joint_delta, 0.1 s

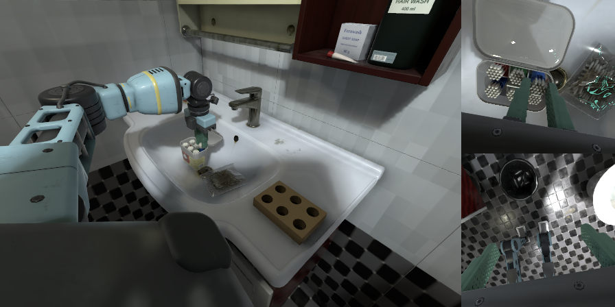R joints 141 39 -83 121 110 -98 83, 408 -142 958, 0 0 -100, 0 -100 0, 110. L joints 111 89 -79 82 88 -87 7, 420 659 806, 0 4 -100, 24 -97 -4, 22. Torso joints 294. Base. Head 59 36. Camera 193 75 1210, 41 69 -59, 86 -51 0

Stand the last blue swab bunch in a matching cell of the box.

L495501497501501509500498 B500500500 E499500
